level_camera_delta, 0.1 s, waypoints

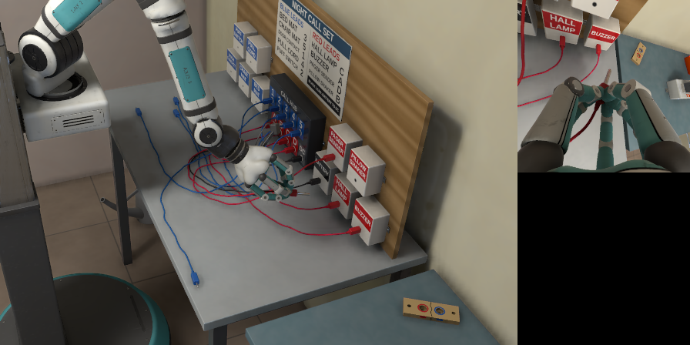R 118 1007 1272, 77 63 -3, -27 28 -92, 5, tips 0 -9 141, 6 -2 139, 5 8 141, -3 13 143, -11 -10 143. Base. Camera 1201, 3 60 80, 100 -5 0

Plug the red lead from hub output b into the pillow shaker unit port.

R566498525498467494509t500518486i476507479m483477476r514471474l529518473 B500500500
